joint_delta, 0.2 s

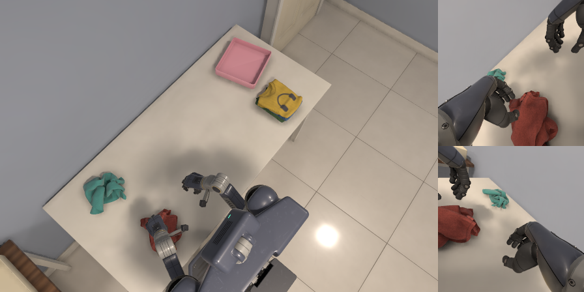R joints -29 2 26 133 11 -94 -6, 387 -131 173, 6 10 -99, 96 26 9, 26, tips 15 26 125, 21 67 126, 4 67 125, -13 68 121, -28 70 109. L joints 21 4 -44 133 1 -93 10, 377 73 173, 7 -11 -99, -96 26 -9, 26, tips 15 -26 124, 21 -68 125, 4 -67 125, -13 -68 121, -28 -69 109. Torso joints 601. Base. Camera 5 168 1747, 25 -32 -91, -76 -65 2

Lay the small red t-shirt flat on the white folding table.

R501499501500503500498500t500500500i500501499m500500500r500500501l500499500 L499501499499499499502501t500500500i500501500l500500500 B500522500
